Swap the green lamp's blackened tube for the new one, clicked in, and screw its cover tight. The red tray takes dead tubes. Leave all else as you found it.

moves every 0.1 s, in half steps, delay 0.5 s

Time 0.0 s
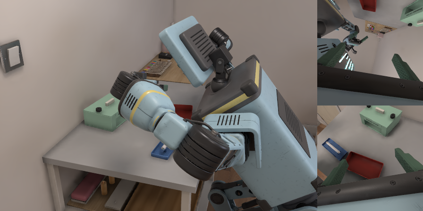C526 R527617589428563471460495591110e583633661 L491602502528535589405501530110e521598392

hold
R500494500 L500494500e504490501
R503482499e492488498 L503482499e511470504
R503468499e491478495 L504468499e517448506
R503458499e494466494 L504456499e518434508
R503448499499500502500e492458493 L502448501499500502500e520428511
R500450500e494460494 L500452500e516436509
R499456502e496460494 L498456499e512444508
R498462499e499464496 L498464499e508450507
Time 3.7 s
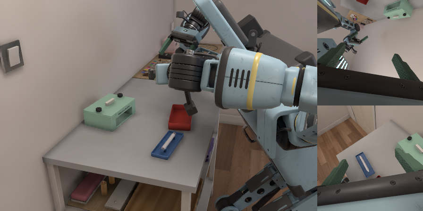C526 R509588540445563445426495568110e534607628 L511573446490534593401501489110e584556368

B499502511
hold
hold
hold
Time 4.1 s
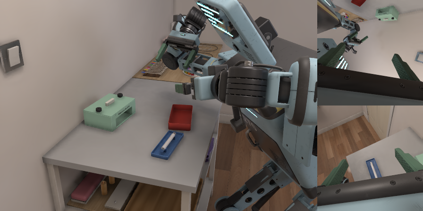C526 R508588520455563437416495554110e517607608 L526573427475534590404501473110e612556362

hold
hold
hold
R477508514503504497460
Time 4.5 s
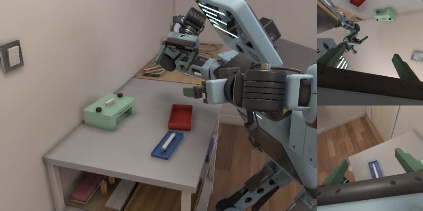C526 R508588516457563435415495552110e513607603 L528573424472535590405501470110e620556361

R449518528506510494460
R426526539507514490460
R413532548508518488460
R409534555511518487460
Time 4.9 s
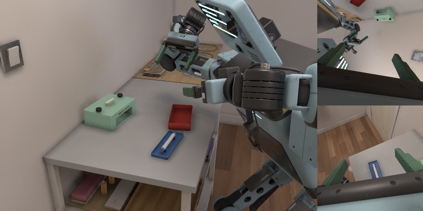C526 R508588516457563435415495552110e513607603 L528573424472535590405501470110e619556361

R408534557511518487500
R411536560510520489500
R415538563510518489500
R419538569509518490500
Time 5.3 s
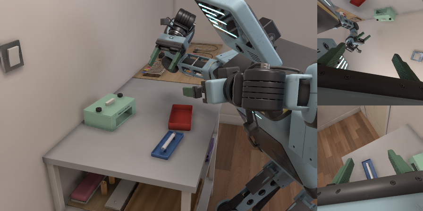C526 R496592522456568442419498558073e516610606 L528573424472535590405501470110e619556361

R424540574509518490500
R431540579509516490500
R438540583509514490500
R446542590507514492500
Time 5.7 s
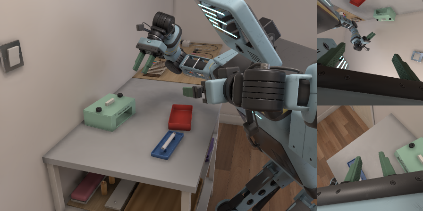C526 R474601537457578455428501570040e521614610 L528573424472535590405501470110e619556361

R454542592506512494500
R461540595506510494500
R469540591506508494500
R476534574506508496500
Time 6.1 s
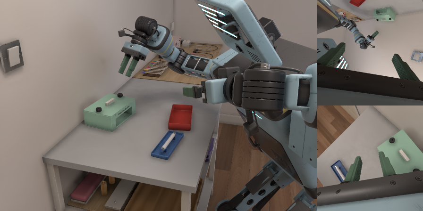C526 R460609552458583464436501577040e523615612 L528573424472535590405501470110e620556361

R485524552
R493510527
hold
hold
